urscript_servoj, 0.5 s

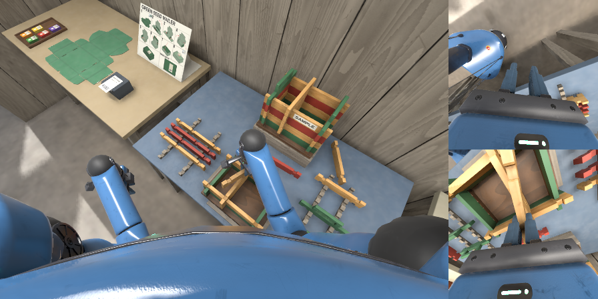R joints -23 0 112 0 -112 80, 398 -85 182, 0 -1 -100, 84 54 -1, 14. L joints 32 -7 107 0 -100 -109, 346 384 117, 0 0 -100, 97 23 0, 28. Torso joints 800. Base. Head 0 62. Camera 95 0 927, 47 0 -88, 0 -100 0
servoj([-0.3936, -0.0016, 1.9532, -0.0077, -1.9583, 1.3929]) # right
rq_move(218) # right
servoj([0.5667, -0.1154, 1.8682, 0.0034, -1.7521, -1.9042]) # left
rq_move(180) # left
set_torso([0.800])
set_base([0.000, 0.000, 0.0000])
set_head([0.0011, 1.0822])

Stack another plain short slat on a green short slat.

servoj([-0.5828, 0.1520, 1.7054, -0.0016, -1.8533, 1.2848]) # right
rq_move(255) # right
servoj([0.5664, -0.1169, 1.8707, 0.0040, -1.7526, -1.9039]) # left
